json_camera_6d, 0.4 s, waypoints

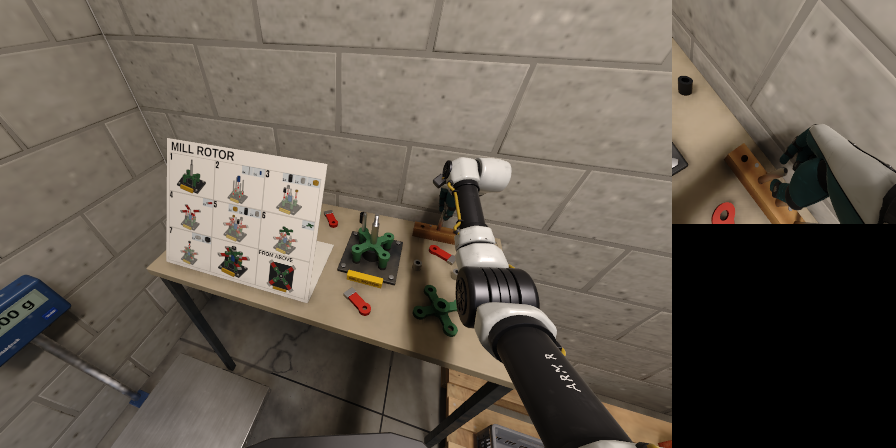R 332 -35 808, 0 74 67, -1 -67 74, 12, tips 15 28 124, 15 68 125, 6 43 74, -10 40 66, -22 39 59. Base. Camera 622, 0 -74 -67
{"arm": {"position": [0.332, -0.035, 0.808], "rotation": [-1.000, 0.009, -0.011, -0.014, -0.668, 0.744], "gripper": 0.012, "thumb": [0.015, 0.028, 0.124], "index": [0.015, 0.068, 0.125], "middle": [0.006, 0.043, 0.074], "ring": [-0.010, 0.040, 0.066], "little": [-0.022, 0.039, 0.059]}, "base": [0.000, 0.000, 0.000]}

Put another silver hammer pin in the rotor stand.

{"arm": {"position": [0.332, -0.034, 0.809], "rotation": [-1.000, 0.010, -0.010, -0.014, -0.669, 0.743], "gripper": 0.004, "thumb": [0.015, 0.034, 0.124], "index": [0.015, 0.061, 0.125], "middle": [0.006, 0.043, 0.075], "ring": [-0.010, 0.040, 0.066], "little": [-0.021, 0.039, 0.059]}, "base": [0.000, 0.000, 0.000]}
